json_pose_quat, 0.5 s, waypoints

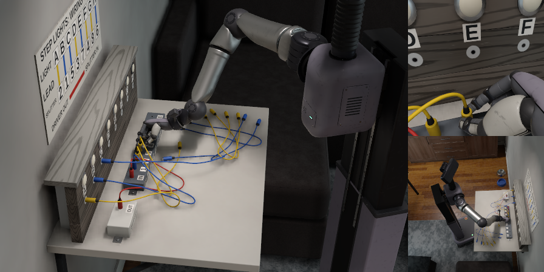R 516 -328 60, 64 43 -63, 55 -83 0, 0, tips 11 31 104, 13 49 106, 6 38 54, -8 36 48. Base. Camera 782 1289 1213, -23 -79 -57, -96 27 2
{"arm": {"position": [0.516, -0.328, 0.060], "rotation": [0.126, -0.865, -0.260, -0.410], "gripper": 0.000, "thumb": [0.011, 0.031, 0.104], "index": [0.013, 0.049, 0.106], "middle": [0.006, 0.038, 0.054], "ring": [-0.008, 0.036, 0.048]}, "base": [0.000, 0.000, 0.000]}

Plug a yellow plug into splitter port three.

{"arm": {"position": [0.516, -0.327, 0.053], "rotation": [0.126, -0.866, -0.260, -0.409], "thumb": [0.016, 0.059, 0.090], "index": [0.019, 0.021, 0.091], "middle": [0.005, 0.038, 0.053], "ring": [-0.008, 0.036, 0.047]}}
